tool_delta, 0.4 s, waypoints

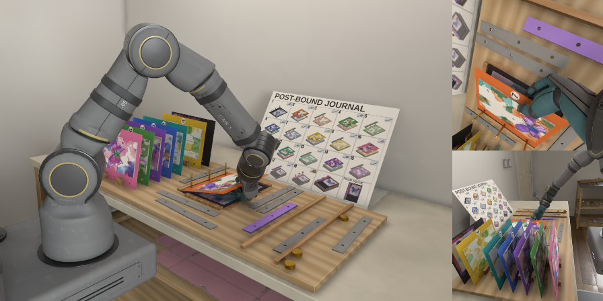R 53 368 954, -38 25 89, 27 95 -15, 7, tips 13 29 105, 18 50 105, 2 49 105. Base. Camera 1254, 1 28 96, 100 -5 0

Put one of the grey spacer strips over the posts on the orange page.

R502502495501500500504t499498500i500503500m500503500 B500500500
